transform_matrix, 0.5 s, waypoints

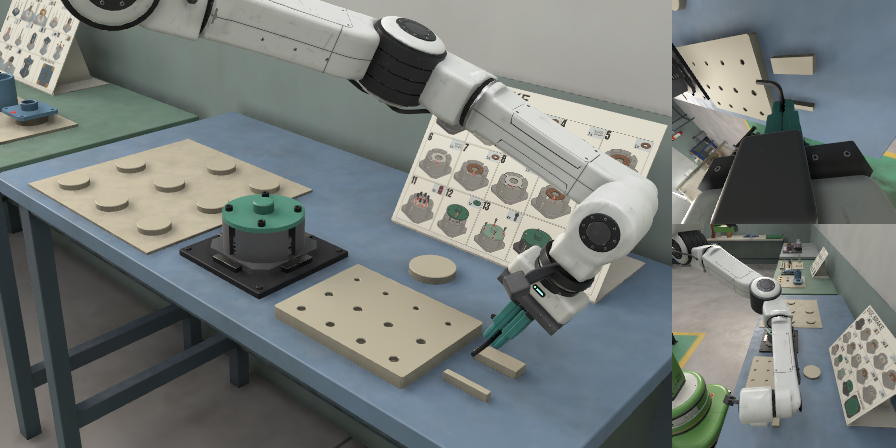R 630 -379 73, -7 49 -87, 2 -87 -49, 5. Base. Camera -154 -807 641, 66 61 -43, 69 -73 3
matrix: 0.997 0.017 -0.069 0.630 0.049 -0.871 0.489 -0.379 -0.052 -0.491 -0.870 0.073; gripper: 0.005
base: 0.000 0.000 0.000

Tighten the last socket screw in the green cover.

matrix: 0.998 0.017 -0.067 0.632 0.047 -0.873 0.486 -0.380 -0.050 -0.488 -0.872 0.022; gripper: 0.000
